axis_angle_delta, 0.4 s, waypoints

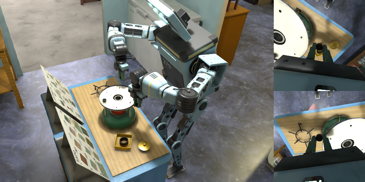R 403 -124 235, 0 0 -100, -9 100 0, 23. L 421 147 228, 0 0 -100, -28 96 0, 22. Base. Camera 937 1118 1247, -36 -68 -64, -89 45 2

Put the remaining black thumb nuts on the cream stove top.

right position: 2.9 3.6 0.2; rotation: 0.00 -0.01 1.00 44.6; gripper: 0.0
left position: 1.2 -5.7 1.0; rotation: 0.00 0.00 1.00 47.3; gripper: 0.0
